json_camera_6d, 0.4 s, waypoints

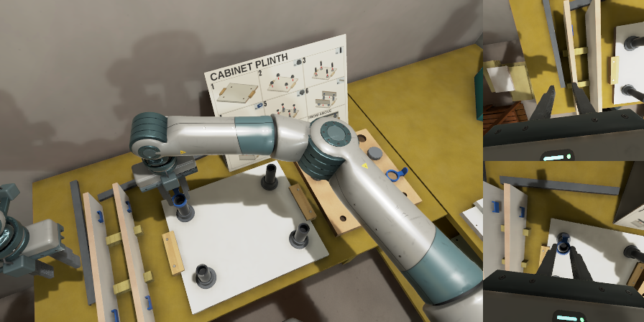R -164 93 762, 1 54 84, 91 -35 21, 33. L -386 227 631, 1 54 84, 93 -32 19, 44. Base. Camera 817, -1 -54 -84
{"right": {"position": [-0.164, 0.093, 0.762], "rotation": [-0.410, -0.766, 0.495, 0.912, -0.352, 0.211], "gripper": 0.033}, "left": {"position": [-0.386, 0.227, 0.631], "rotation": [-0.375, -0.779, 0.502, 0.927, -0.322, 0.193], "gripper": 0.044}, "base": [0.000, 0.000, 0.000]}

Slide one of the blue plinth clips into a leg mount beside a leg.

{"right": {"position": [-0.164, 0.103, 0.777], "rotation": [-0.410, -0.766, 0.495, 0.912, -0.351, 0.212], "gripper": 0.033}, "left": {"position": [-0.386, 0.227, 0.631], "rotation": [-0.375, -0.779, 0.502, 0.927, -0.322, 0.193], "gripper": 0.044}, "base": [0.000, 0.000, 0.000]}
